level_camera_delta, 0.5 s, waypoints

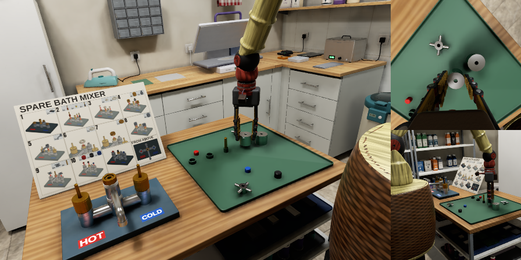R 159 428 847, 0 100 0, 96 0 -29, 44. Base. Camera 486, -3 42 91, 100 7 0

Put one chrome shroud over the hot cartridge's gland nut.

R438428451500488500488 B500500500
